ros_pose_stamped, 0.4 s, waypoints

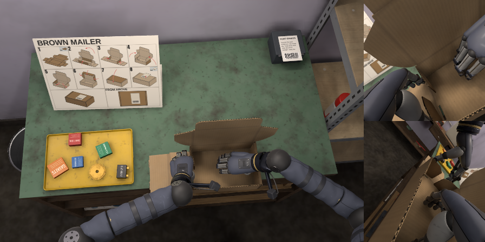R 490 -15 17, 19 1 -98, 5 100 2, 82, tips 14 -3 124, 20 93 125, 4 94 125, -12 95 122, -28 96 107. L 486 147 52, 0 -12 -99, -100 3 0, 89, tips 11 8 124, 20 -94 127, 4 -98 125, -13 -99 121, -28 -98 106. Base. Camera 213 201 1266, 36 -3 -93, -8 -100 0
right_pose: {position: {x: 0.4901, y: -0.0151, z: 0.0169}, orientation: {x: 0.027, y: 0.995, z: 0.007, w: 0.093}}
right_gripper: {position: 0.0815}
right_thumb: {thumb_x: 0.0141, thumb_y: -0.0031, thumb_z: 0.1241}
right_index: {index_x: 0.0202, index_y: 0.0926, index_z: 0.1253}
right_middle: {middle_x: 0.0039, middle_y: 0.0942, middle_z: 0.1252}
right_ring: {ring_x: -0.0125, ring_y: 0.0950, ring_z: 0.1217}
right_little: {little_x: -0.0279, little_y: 0.0960, little_z: 0.1066}
left_pose: {position: {x: 0.4860, y: 0.1471, z: 0.0521}, orientation: {x: 0.694, y: -0.718, z: 0.040, w: 0.041}}
left_gripper: {position: 0.0895}
left_thumb: {thumb_x: 0.0112, thumb_y: 0.0082, thumb_z: 0.1238}
left_index: {index_x: 0.0201, index_y: -0.0944, index_z: 0.1274}
left_middle: {middle_x: 0.0039, middle_y: -0.0980, middle_z: 0.1254}
left_ring: {ring_x: -0.0125, ring_y: -0.0988, ring_z: 0.1213}
left_little: {little_x: -0.0275, little_y: -0.0978, little_z: 0.1057}
base: {forward: 0.0000, left: 0.0000, turn_left: 0.000}

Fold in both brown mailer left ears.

right_pose: {position: {x: 0.4905, y: -0.0173, z: 0.0054}, orientation: {x: 0.028, y: 0.996, z: 0.000, w: 0.089}}
right_gripper: {position: 0.0800}
right_thumb: {thumb_x: 0.0151, thumb_y: 0.0000, thumb_z: 0.1248}
right_index: {index_x: 0.0212, index_y: 0.0937, index_z: 0.1255}
right_middle: {middle_x: 0.0039, middle_y: 0.0944, middle_z: 0.1252}
right_ring: {ring_x: -0.0124, ring_y: 0.0952, ring_z: 0.1217}
right_little: {little_x: -0.0277, little_y: 0.0965, little_z: 0.1060}
left_pose: {position: {x: 0.4934, y: 0.1175, z: 0.0477}, orientation: {x: 0.706, y: -0.706, z: 0.029, w: 0.033}}
left_gripper: {position: 0.0960}
left_thumb: {thumb_x: 0.0149, thumb_y: 0.0114, thumb_z: 0.1234}
left_index: {index_x: 0.0212, index_y: -0.1057, index_z: 0.1246}
left_middle: {middle_x: 0.0039, middle_y: -0.1056, middle_z: 0.1254}
left_ring: {ring_x: -0.0125, ring_y: -0.1062, ring_z: 0.1215}
left_little: {little_x: -0.0281, little_y: -0.1043, little_z: 0.1025}
base: {forward: 0.0000, left: 0.0000, turn_left: -0.001}
